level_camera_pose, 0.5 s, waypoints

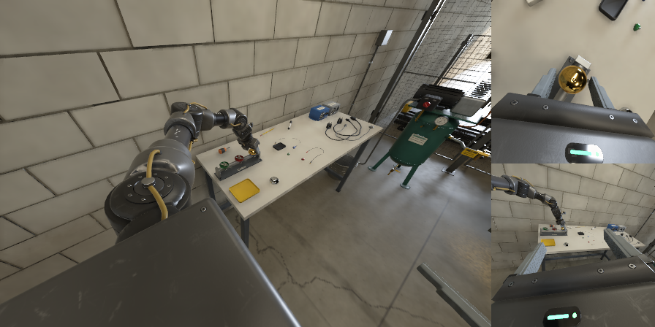R 322 254 93, -30 7 95, 87 -40 30, 110. L 42 574 782, 28 87 42, 83 0 -55, 63. Camera 661, 0 66 75, 100 0 0
R580564273470507595587460530110 L510644445528587542583500445063

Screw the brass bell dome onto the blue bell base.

R581564273470507595587460530110 L511643446476586544587500549063
